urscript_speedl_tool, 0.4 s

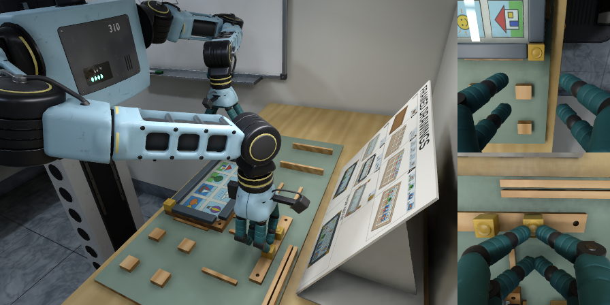R 20 441 416, 0 100 0, -46 0 -89, 4, tips 19 -11 132, 19 10 132, -19 6 130, -19 -5 130. L -44 395 809, 0 100 -1, -88 0 47, 50, tips 19 33 131, 19 -33 131, -19 -33 131, -19 33 131. Base. Camera 492, -4 50 86, 100 9 0

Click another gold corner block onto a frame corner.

speedl(in_tool([-0.030, -0.009, -0.053, 0.00, 0.00, 0.00]), a=5) # right
rq_move(255) # right
set_thumb([0.000, 0.000, 0.000]) # right
set_index([0.000, 0.000, 0.000]) # right
set_middle([0.000, 0.000, 0.000]) # right
set_ring([0.000, 0.000, 0.000]) # right
speedl(in_tool([-0.101, -0.018, -0.090, 0.01, -0.01, 0.00]), a=5) # left
rq_move(141) # left
set_thumb([0.000, 0.000, 0.000]) # left
set_index([0.000, 0.000, 0.000]) # left
set_middle([0.000, 0.000, 0.000]) # left
set_ring([0.000, 0.000, 0.000]) # left
set_base([0.000, 0.000, 0.000])
